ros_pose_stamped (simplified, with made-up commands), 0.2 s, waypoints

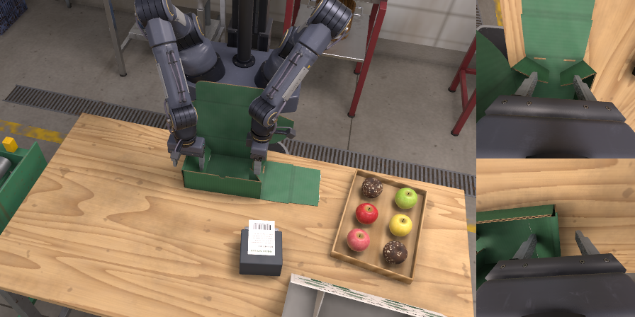R 476 -95 57, 0 1 -100, 1 -100 -1, 79. L 450 136 99, 0 0 -100, 100 -1 0, 73. Base. Camera 1391 218 1246, -63 -10 -77, -18 98 2
right_pose: {position: {x: 0.4762, y: -0.0947, z: 0.0572}, orientation: {x: -1.000, y: -0.003, z: 0.001, w: 0.004}}
right_gripper: {position: 0.0787}
left_pose: {position: {x: 0.4499, y: 0.1364, z: 0.0985}, orientation: {x: 0.710, y: 0.704, z: 0.001, w: 0.002}}
left_gripper: {position: 0.0728}
base: {forward: 0.0000, left: 0.0000, turn_left: 0.000}

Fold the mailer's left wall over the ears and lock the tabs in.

right_pose: {position: {x: 0.4761, y: -0.0955, z: 0.0358}, orientation: {x: -1.000, y: -0.003, z: 0.000, w: -0.002}}
right_gripper: {position: 0.0755}
left_pose: {position: {x: 0.4491, y: 0.1378, z: 0.0931}, orientation: {x: 0.710, y: 0.705, z: 0.001, w: -0.001}}
left_gripper: {position: 0.0733}
base: {forward: -0.0001, left: 0.0000, turn_left: 0.000}
